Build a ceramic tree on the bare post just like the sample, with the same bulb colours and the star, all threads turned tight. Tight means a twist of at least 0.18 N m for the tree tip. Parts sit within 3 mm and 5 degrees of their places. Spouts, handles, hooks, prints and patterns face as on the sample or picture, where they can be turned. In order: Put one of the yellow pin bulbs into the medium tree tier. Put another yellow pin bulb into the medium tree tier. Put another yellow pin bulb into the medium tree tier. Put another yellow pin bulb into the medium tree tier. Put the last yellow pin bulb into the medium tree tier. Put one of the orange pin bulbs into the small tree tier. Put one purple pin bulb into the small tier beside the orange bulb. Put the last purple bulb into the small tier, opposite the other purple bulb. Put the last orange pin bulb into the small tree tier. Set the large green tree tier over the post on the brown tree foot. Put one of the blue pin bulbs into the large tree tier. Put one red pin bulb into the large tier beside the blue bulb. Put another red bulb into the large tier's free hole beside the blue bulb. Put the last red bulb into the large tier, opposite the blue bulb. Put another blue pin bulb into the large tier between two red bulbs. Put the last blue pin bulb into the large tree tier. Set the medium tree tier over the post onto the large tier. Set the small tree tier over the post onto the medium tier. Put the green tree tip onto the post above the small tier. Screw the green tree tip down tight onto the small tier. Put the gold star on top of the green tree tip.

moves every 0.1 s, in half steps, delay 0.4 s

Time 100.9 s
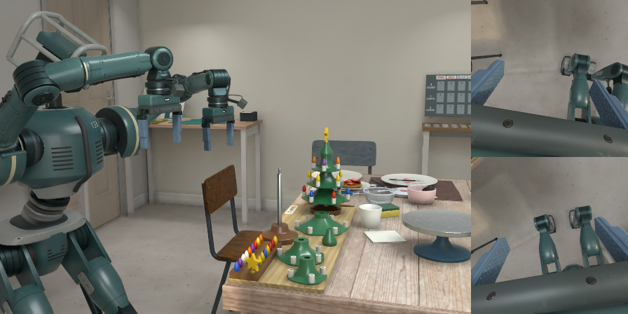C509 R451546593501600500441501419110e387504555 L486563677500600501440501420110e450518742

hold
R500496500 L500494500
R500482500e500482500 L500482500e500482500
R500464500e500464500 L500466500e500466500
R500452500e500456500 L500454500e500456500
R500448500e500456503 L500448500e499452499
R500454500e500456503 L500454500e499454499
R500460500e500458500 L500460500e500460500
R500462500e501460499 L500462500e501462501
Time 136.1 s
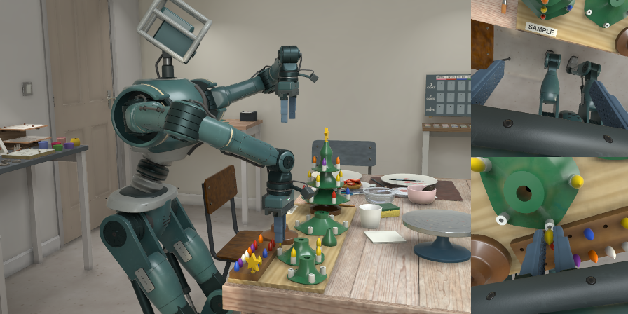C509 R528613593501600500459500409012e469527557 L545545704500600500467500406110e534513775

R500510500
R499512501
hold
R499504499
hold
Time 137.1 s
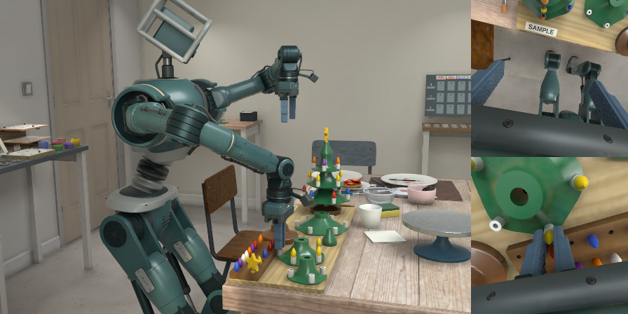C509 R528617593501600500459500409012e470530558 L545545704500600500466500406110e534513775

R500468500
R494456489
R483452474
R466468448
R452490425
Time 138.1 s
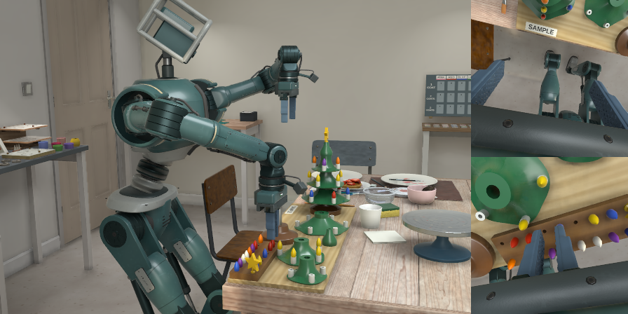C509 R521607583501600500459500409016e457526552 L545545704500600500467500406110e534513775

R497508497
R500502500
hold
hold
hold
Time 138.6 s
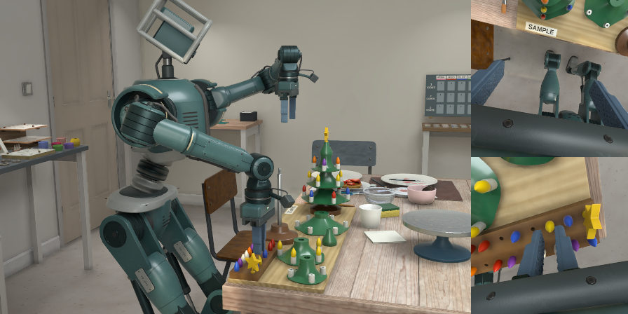C509 R513612571501600500459500409016e447528549 L545545704500600500467500406110e534513775

R500512500
R500524500
R500528500
R500526500
R500520500
R501510501
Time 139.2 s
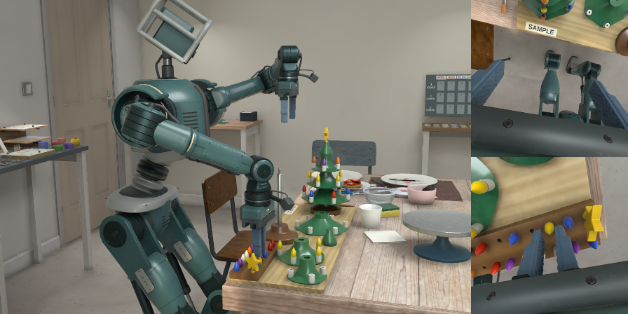C509 R512614571501600500459500409016e447528549 L545545704500600500467500406110e534513775

R500504500
hold
hold
R500500500500500500494
hold
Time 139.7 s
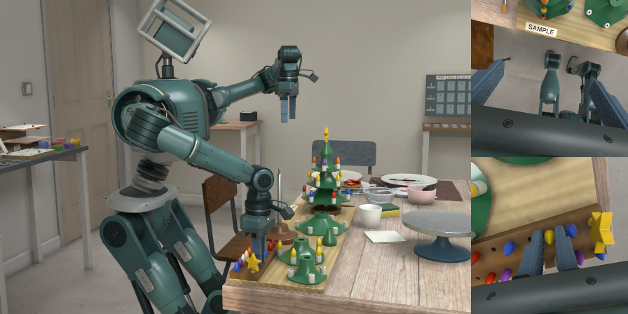C509 R513619571501600500459500409016e449530550 L545545704500600500466500406110e534513775

R500500500500500500495
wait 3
R500482500
R503464503
R514458518
R527460535
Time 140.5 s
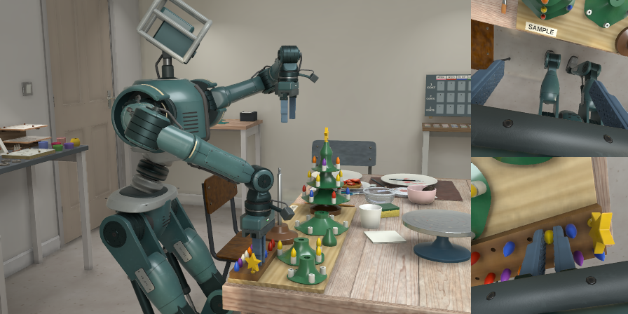C509 R513619571501600500459500409012e449530550 L545545704500600500467500406110e534513775

R544466556
R556472572e571482523
R563476580e580480531
R565478580
R562488577
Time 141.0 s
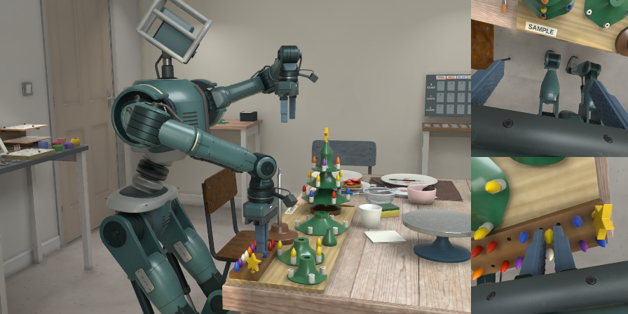C509 R516611575501600500459500409012e450528550 L545545704500600500467500406110e534513775

R556500572
R544518558
R531534541
R517534520
R506526505
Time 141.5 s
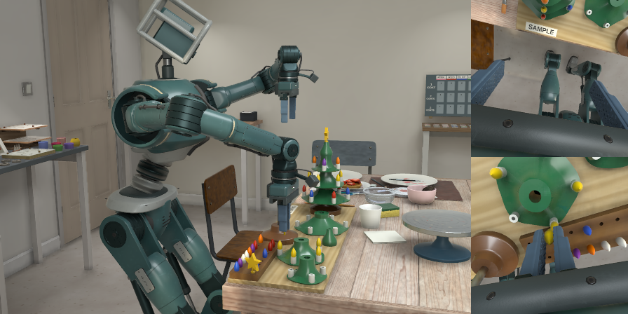C509 R533605596501600500459500409012e472524559 L545545704500600500467500406110e534513775

R500514500
hold
hold
hold
R500504500
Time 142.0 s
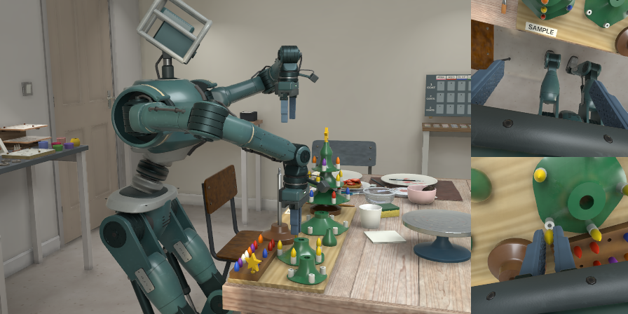C509 R540612605501600500459500409012e482529566 L545545704500600500466500406110e534513775

R500508500
R500512500
R500512500
R500510500
R500510500
R500512500
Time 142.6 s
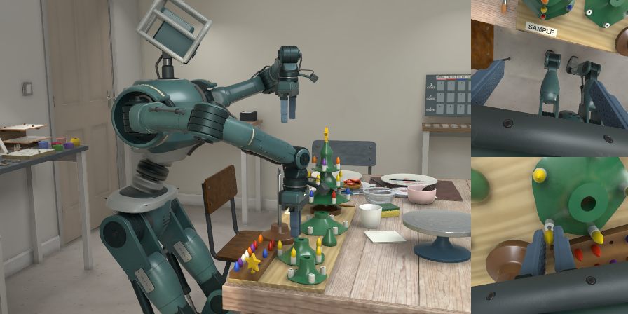C509 R540613605501600500459500409012e482529566 L545545704500600500467500406110e534513775

R500512500
R500508500
hold
hold
R500500500500500500510
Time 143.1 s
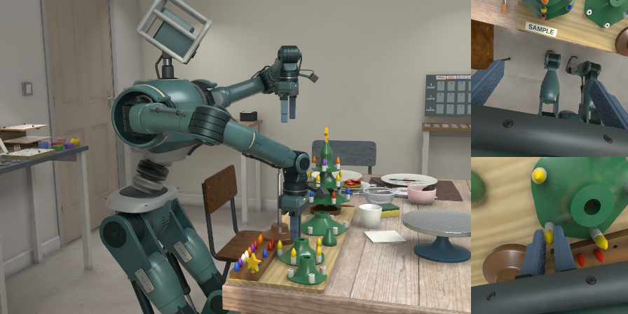C509 R540616605501600500459500409012e483531566 L545545704500600500467500406110e534513775

R500500500500500500504
hold
R500488500
R500470500e497480497
R487462502500504500500e488472492
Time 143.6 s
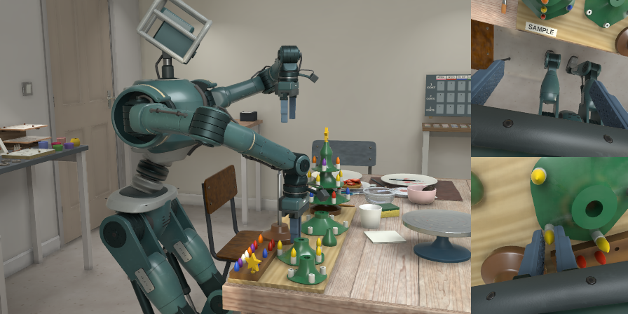C509 R540617605501600500459500409019e483532567 L545545704500600500467500406110e534513775

R468466509500510500500
R441476517501516501500
R422484524500524500500
R414500527500528500500
R425508524500524500500
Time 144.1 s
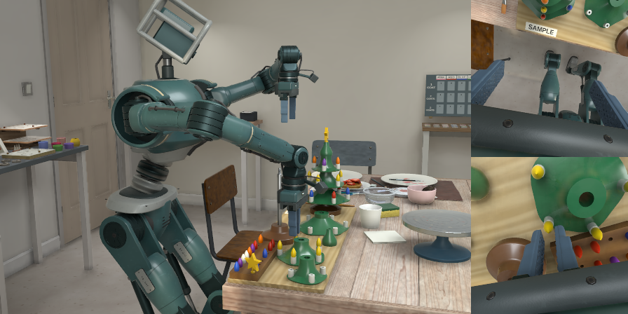C509 R538612606501600500457500410016e482528566 L545545704500600500467500406110e534513775

R447514517501518501500
R474518509
R490516502
R497508500500502500500
hold
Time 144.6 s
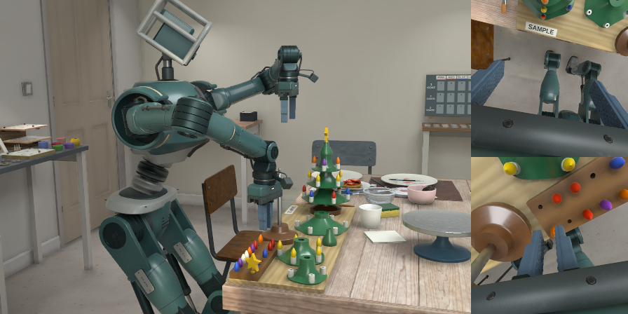C509 R518610612502600500439501421016e473525560 L545545704500600500467500406110e534514774

hold
R501512501
R501524501e512506505
R500528500
R500526500
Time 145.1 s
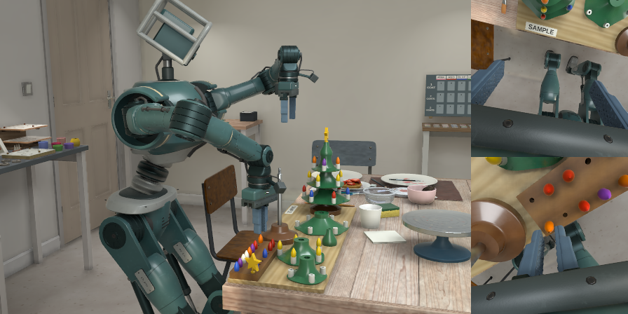C509 R516612613502600500436501423016e472527559 L545545704500600500467500406110e534514774

R500520500
R500510500
R500504500
hold
R500500500500500500494
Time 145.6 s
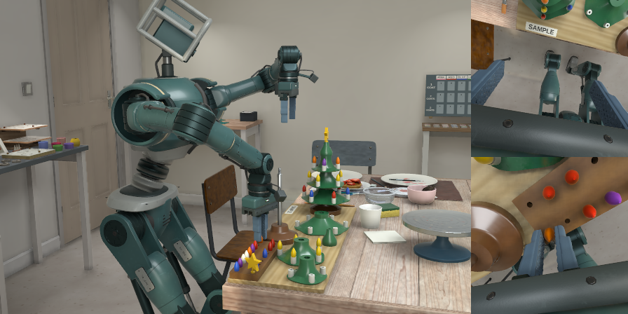C509 R516619613501600500437501423016e474529560 L545545704500600500467500406110e534513775

R500500500
R500500500500500500494
R500500500500500500496
hold
R500500500500500500496
hold
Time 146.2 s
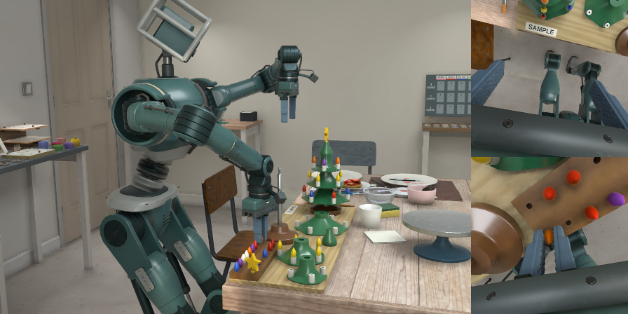C509 R516620613502600500437501423012e475530560 L545545704500600500467500406110e534513775

hold
R500482500
R501464499
R509454487
R518454473
R533460451
R544468432
R552476421
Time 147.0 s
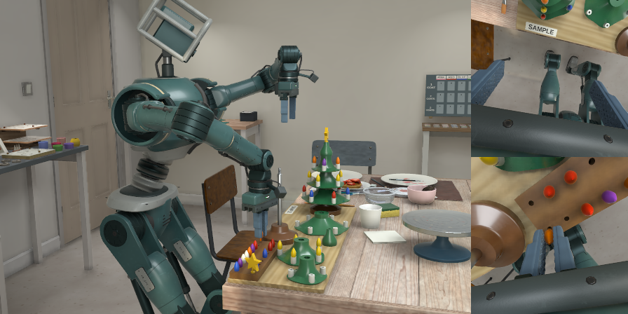C509 R516614613502600501437501423012e474528560 L545545704500600500466500406110e534513775

R555484418
R555486418
R555486418
R555488418e512496508
R555488418
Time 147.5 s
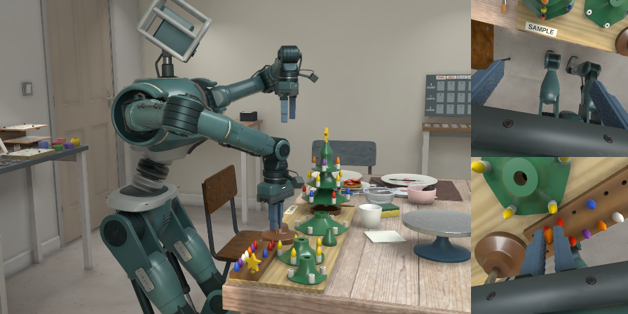C509 R527605596501600501437501423012e468524557 L545545704500600500466500406110e534513775

R556488419
R552494423
R542510435
R531522450
R517524472
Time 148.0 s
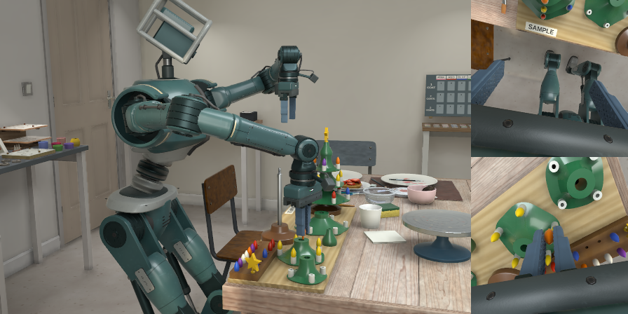C509 R542601573501600501436501423012e470524558 L545545704500600500467500406110e534513775

R508520491
R501512499
R500504500
hold
hold
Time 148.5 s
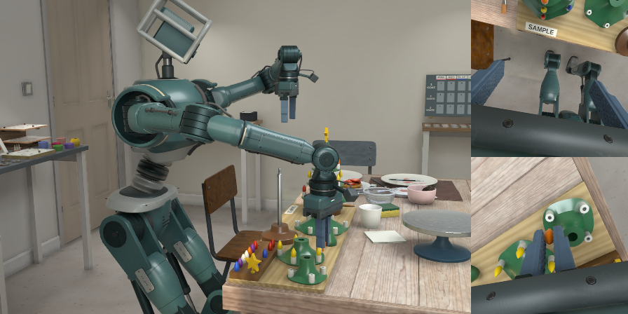C509 R551605559501600500437501423012e478529562 L545545704500600500466500406110e534513775

R500514500
R500528500
R500530500
R500524500
R500514500
hold
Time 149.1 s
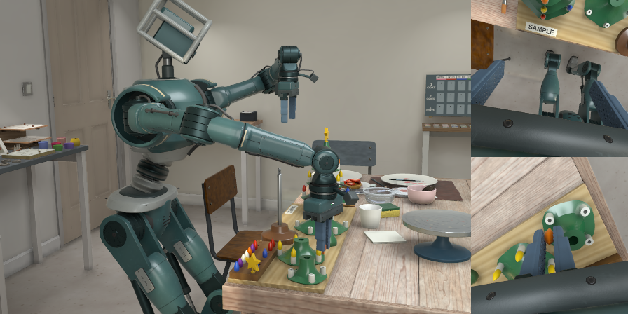C509 R551607559502600500436501423012e478531563 L545545704500600500467500406110e534513775

hold
R500500500
R500504500
R500508500
R500510500
R500510500
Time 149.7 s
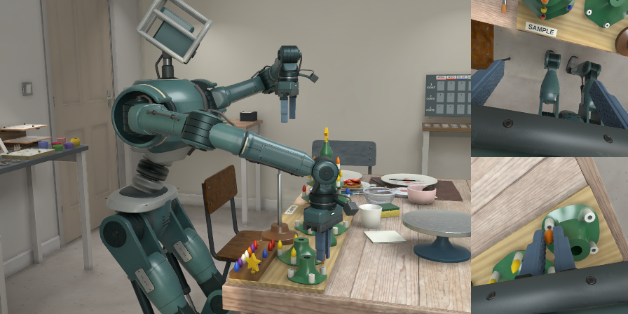C509 R551612559502600500436501423012e479534563 L545545704500600500467500406110e534513775

R500510500
R500512500
R500512500
R500512500
R500508500
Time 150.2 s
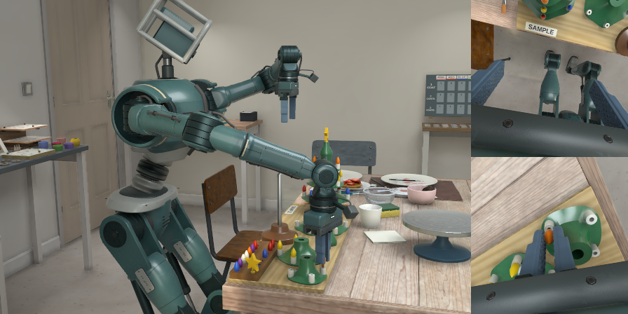C509 R551615559501600500436501423012e479535564 L545545704500600500467500406110e534513775

hold
hold
R500502500500500500510
R500502500500500500504
R500496500
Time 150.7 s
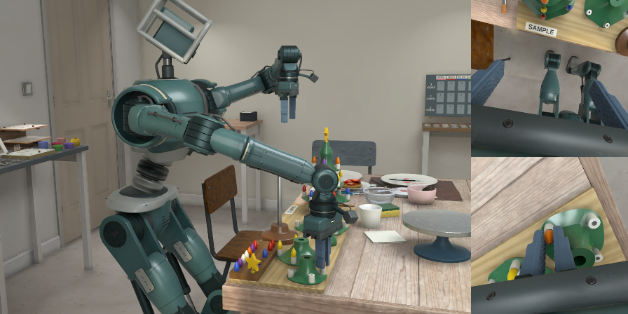C509 R551617559502600500436501423012e480536564 L545545704500600500467500406110e534513775

R500478500
R499460501
R493448505500504500500
R479446508500510500500
R459458519500514500500e457462473
R438474528500516500500e446466468
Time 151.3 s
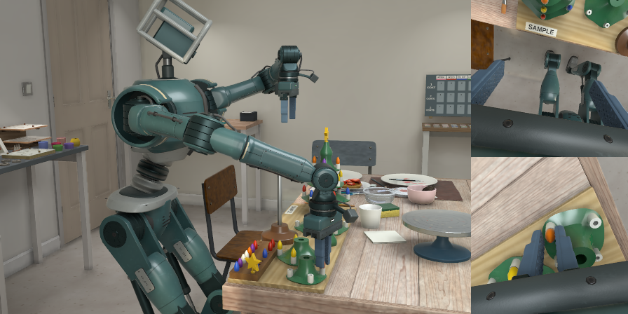C509 R551616559501600500436501423016e479535564 L545545704500600500467500406110e534513775

R420492536500520500500e434476465
R407506538501522501500
R403514534501522501500
R401514524501522501500
R400514507501522501500
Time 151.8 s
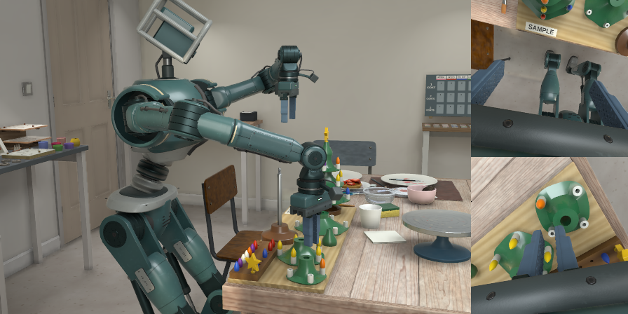C509 R542604563502600500429501429016e470526558 L545545704500600500466500406110e534513775

R401516494500522503500
R414518488501520501500
R434520487500516500500
R460522491
R484520497501504501500
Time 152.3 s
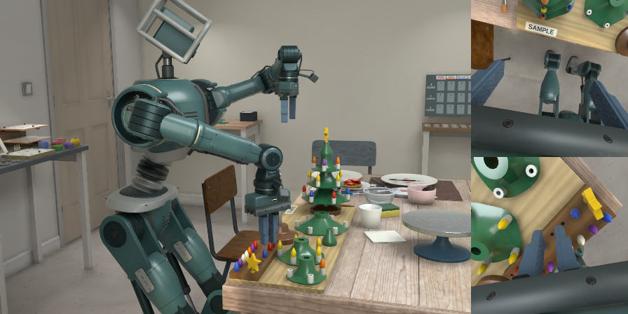C509 R516607570502600500416502446016e447526549 L545545704500600500467500406110e534513775

R496512499
hold
hold
R501512499
R501524499
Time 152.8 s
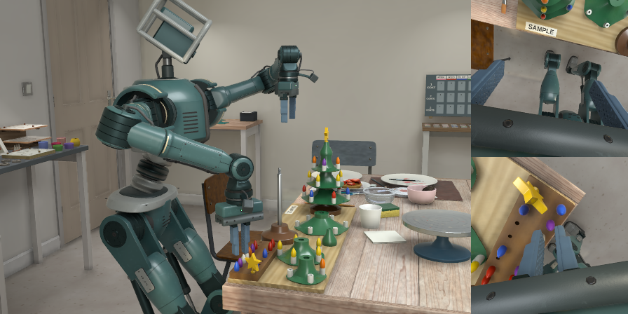C509 R501612568502600500410502456016e433529548 L545545704500600500467500406110e534513775

R500530500
R500526500
R500518500
R500510500
hold
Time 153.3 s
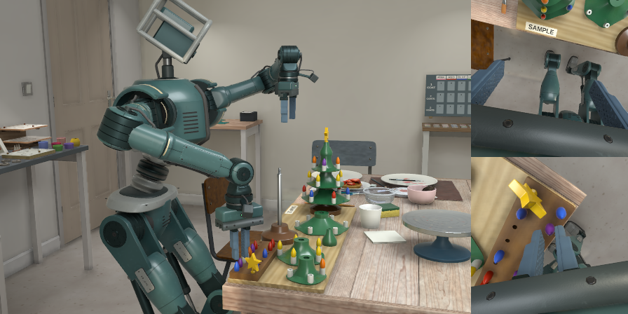C509 R501615568501600500410501457016e434530548 L545545704500600500467500406110e534513775

R500502500
R500500500500500500494
R500500500
R500500500500500500495
hold
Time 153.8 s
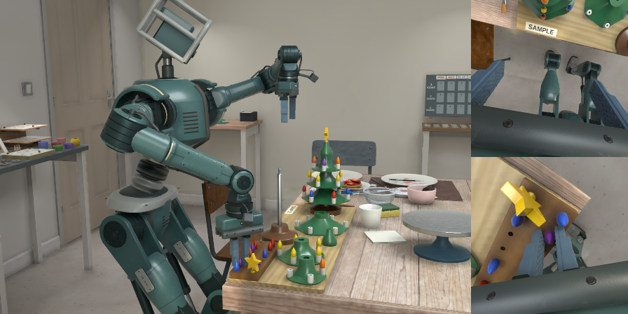C509 R501619568501600500410501457016e436531548 L545545704500600500467500406110e534513775

hold
R500500500500500500504
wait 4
R500482500
R504466501
R520460505
R539462508
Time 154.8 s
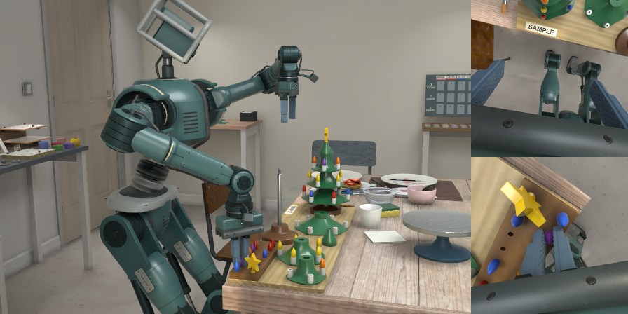C509 R501620568501600500410501456012e436531548 L545545704500600500467500406110e534513775

R560470502
R575478494
R584480478
R587478460
R583480446
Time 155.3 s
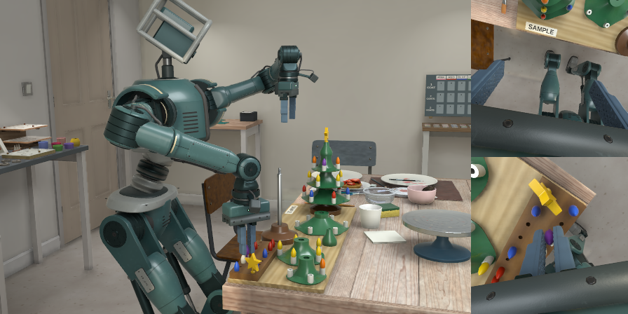C509 R506611569501600500410501457012e437529548 L545545704500600500467500406110e534513775

R577484440
R570492442
R562504448
R546524461
R530538473
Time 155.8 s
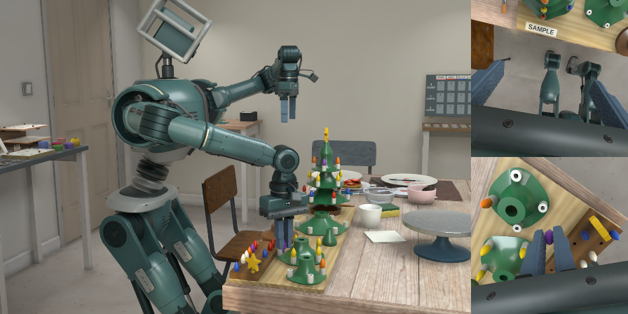C509 R529605559501600501410501457012e456528551 L545545704500600500467500406110e534513775

R516536485
R505526494
R500514500
hold
hold
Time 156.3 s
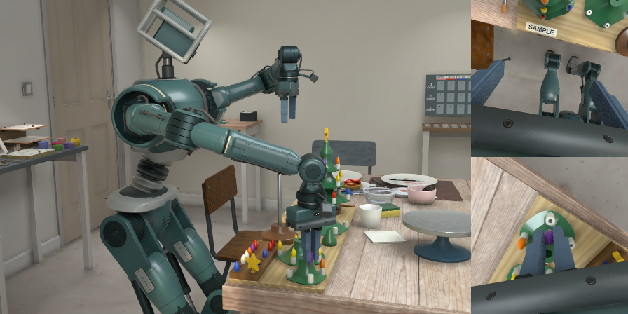C509 R542610548501600501410501456012e470532557 L545545704500600500466500406110e534513775

R499500499
hold
hold
hold
R497502497
R496506499
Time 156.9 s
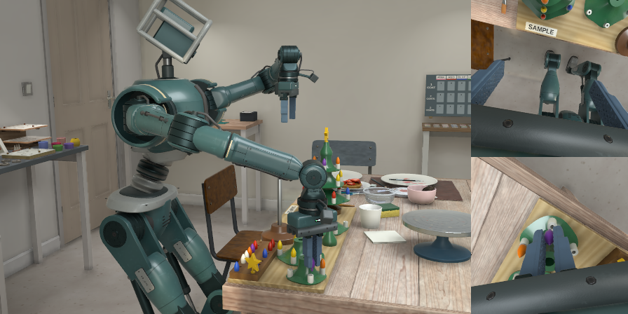C509 R542612548501600500410501457012e471534558 L545545704500600500467500406110e534513775

R497510500
R500512500
R500512500
R500510500
R500510500
R500510500
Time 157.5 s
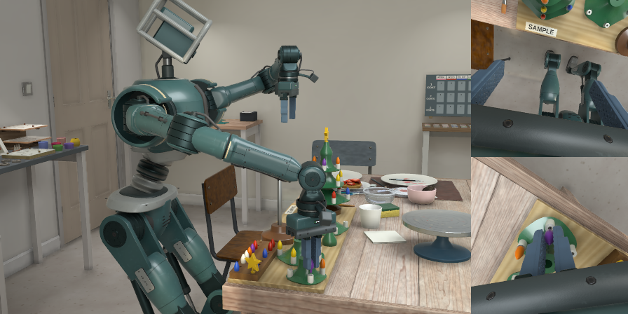C509 R542614547501600500410501457012e471535558 L545545704500600500467500406110e534513775

R500510500
hold
R500502500
hold
hold
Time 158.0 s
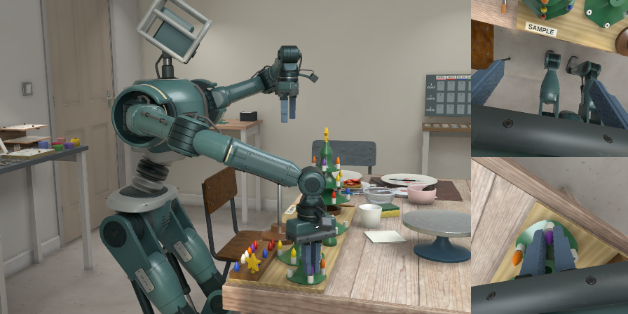C509 R542617547501600500410501457012e471536558 L545545704500600500467500406110e534513775

R500500500500500500510
R500500500500500500504
R500496500
R500480500e501482499
R497462503
R491454513
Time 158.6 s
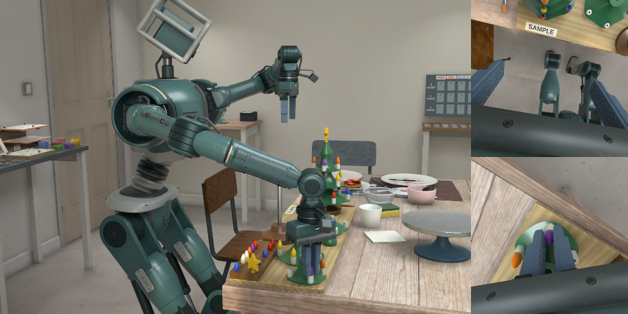C509 R542617547501600500410501457016e471537558 L545545704500600500467500406110e534513775

R479460529
R463472553
R449486569
R442496580
R441504581
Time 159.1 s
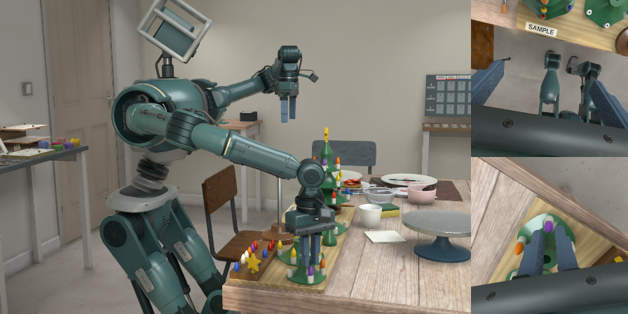C509 R541610549502600500410501457016e469532557 L545545704500600500467500406110e534513775

R441506581
R441506584
R441506584
R443508578e493496499
R451512566
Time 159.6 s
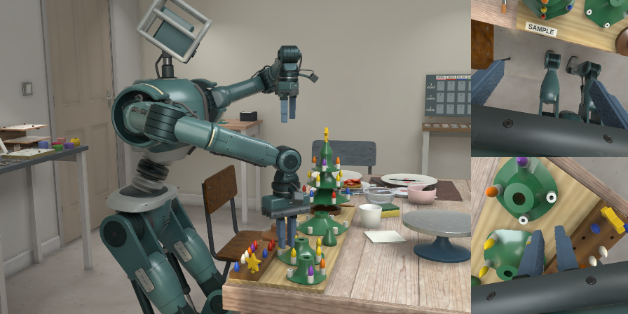C509 R528607568502600500410502457016e457527552 L545545704500600500467500406110e534513775

R463514553
R478518531
R491518513
R496512504
hold
